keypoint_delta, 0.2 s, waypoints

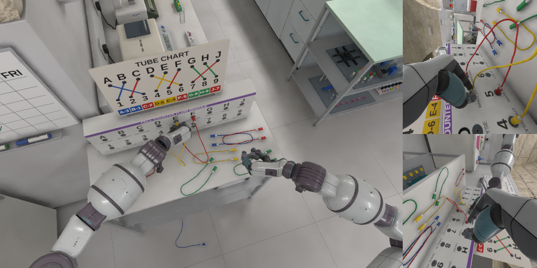R 200 910 360, -28 50 82, -95 -5 -30, 8, tips 22 38 153, 24 78 155, 9 54 93. L -107 960 508, -19 60 77, -96 6 -29, 0, tips 23 -43 153, 24 -71 155, 9 -56 79. Base. Camera 2002, 0 90 44, 100 0 0

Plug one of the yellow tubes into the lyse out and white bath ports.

R500500501504501501495500498t500500500i500500500m500500499 L498501504495500499503500501t502482494i503518493m500500500
